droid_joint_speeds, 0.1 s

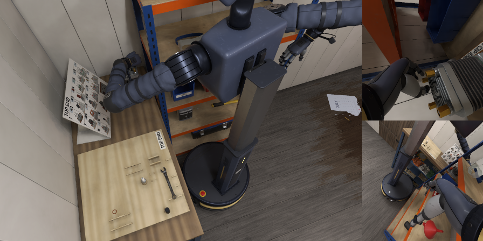R joints 72 143 -118 115 124 -70 -132, 18 -467 242, 0 0 -100, 13 99 0, 96, tips 15 -12 123, 21 106 124, 4 106 125, -13 107 122, -28 104 102. L joints 41 48 -61 84 99 -24 -108, 630 208 185, 76 -4 -64, 6 100 0, 18, tips 15 -24 125, 15 -70 125, 7 -43 73, -10 -40 66, -22 -39 59. Torso joints 931. Base. Camera -420 559 1135, 47 -30 -83, -58 -81 -4

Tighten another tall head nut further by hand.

[0.00, 0.00, 0.00, 0.00, 0.00, 0.00, 0.00, 0.00, 0.000, 0.000, 0.000, 0.000, 0.000, 0.000, 0.000, 0.000, 0.000, 0.000, 0.000, 0.000, 0.000, 0.000, 0.000, 0.00, 0.00, 0.00, 0.00, 0.00, 0.00, 0.00, 0.84, 0.003, -0.033, 0.003, 0.000, 0.029, -0.001, 0.000, 0.000, 0.000, 0.000, 0.000, 0.000, 0.000, 0.000, 0.000, 0.000, 0.000, 0.000, 0.00]
